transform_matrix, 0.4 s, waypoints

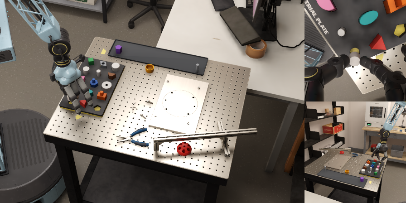R 351 -304 947, 1 -4 -100, 45 -89 4, 17, tips 0 -23 176, 30 95 176, 0 18 178, -30 94 176. Base. Camera 283 -1594 2383, 20 61 -76, 95 -30 1
matrix: 0.894 0.448 0.006 0.351 0.448 -0.893 -0.038 -0.304 -0.011 0.037 -0.999 0.947; gripper: 0.017; thumb: 0.000 -0.023 0.176; index: 0.030 0.095 0.176; middle: 0.000 0.018 0.178; ring: -0.030 0.094 0.176
base: 0.000 0.000 0.000

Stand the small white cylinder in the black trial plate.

matrix: 0.893 0.451 0.006 0.352 0.450 -0.892 -0.037 -0.304 -0.011 0.036 -0.999 0.937; gripper: 0.003; thumb: 0.000 -0.016 0.173; middle: 0.000 0.008 0.174
